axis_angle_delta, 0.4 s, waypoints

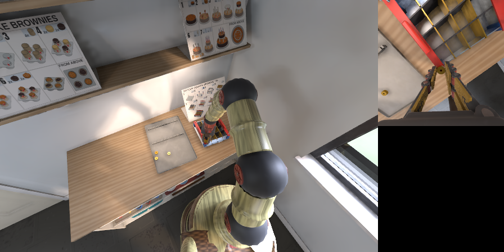R 553 5 913, -1 1 -100, -31 -95 0, 23. Base. Camera 51 185 1866, 56 -5 -83, -9 -100 0

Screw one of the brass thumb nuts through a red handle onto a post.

position: 0.0 0.0 -0.6; gripper: 1.4
base: 0.0 0.0 0.0
